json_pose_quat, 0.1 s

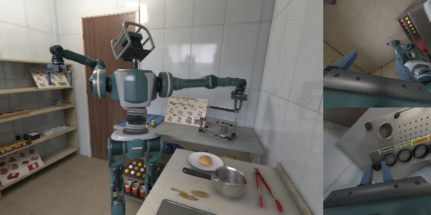R 37 -828 250, 0 0 -100, 85 52 0, 24. L 154 472 425, 0 0 -100, 0 -100 0, 110. Base. Camera -1030 91 519, 94 -25 -22, -25 -97 3
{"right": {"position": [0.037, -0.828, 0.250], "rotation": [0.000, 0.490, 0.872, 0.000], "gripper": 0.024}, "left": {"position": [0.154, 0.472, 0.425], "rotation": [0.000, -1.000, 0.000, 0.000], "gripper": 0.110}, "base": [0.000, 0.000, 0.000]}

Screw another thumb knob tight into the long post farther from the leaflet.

{"right": {"rotation": [0.000, 0.510, 0.860, 0.000], "gripper": 0.015}}
